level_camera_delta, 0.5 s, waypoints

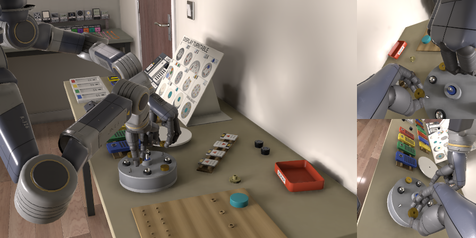R -117 496 997, 0 100 0, 10 0 99, 17, tips 15 30 124, 24 62 126, 6 61 125, -10 43 56, -22 42 51. L -55 503 1117, 0 100 0, -92 0 40, 15, tips 15 -31 124, 25 -61 126, 7 -62 125, -10 -41 57, -22 -41 51. Base. Camera 596, -1 36 93, 100 2 0

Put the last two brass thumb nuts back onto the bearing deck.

R476507518501487500485t501510497i499493499m500498499r500500500l500500500 L500500500500500500485t502490497i498507498m499504499r499498499l500499499 B500500500
